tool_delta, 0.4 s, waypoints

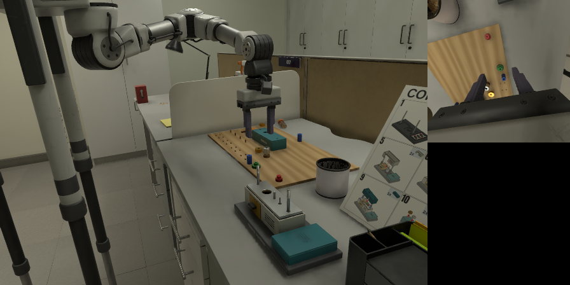R 112 250 802, 0 100 -1, -95 0 -32, 56. Base. Camera 382, -2 32 95, 100 7 0

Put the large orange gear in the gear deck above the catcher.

R389456499500500500500 B500500500
